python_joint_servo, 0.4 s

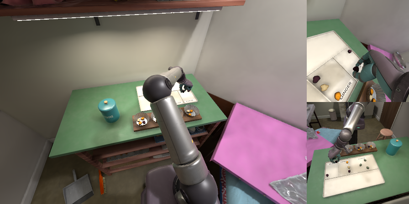R joints -26 54 -49 76 7 43 60, 673 -113 91, 1 0 -100, 42 -91 0, 8, tips 15 31 125, 16 64 126, 7 44 67, -10 41 60, -22 40 54. Torso joints 647. Base. Camera 22 151 691, 67 -3 -74, -5 -100 0
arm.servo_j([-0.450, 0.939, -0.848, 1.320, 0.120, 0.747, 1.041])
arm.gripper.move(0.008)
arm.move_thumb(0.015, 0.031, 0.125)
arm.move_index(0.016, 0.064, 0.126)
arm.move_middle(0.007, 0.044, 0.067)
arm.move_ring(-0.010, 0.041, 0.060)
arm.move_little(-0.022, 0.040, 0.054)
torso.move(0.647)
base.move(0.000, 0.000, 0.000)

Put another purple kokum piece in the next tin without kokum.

arm.servo_j([-0.767, 0.608, -0.951, 1.898, -0.025, 0.427, 0.927])
arm.gripper.move(0.000)
arm.move_thumb(0.016, 0.036, 0.123)
arm.move_index(0.016, 0.057, 0.124)
arm.move_middle(0.006, 0.044, 0.067)
arm.move_little(-0.020, 0.040, 0.055)
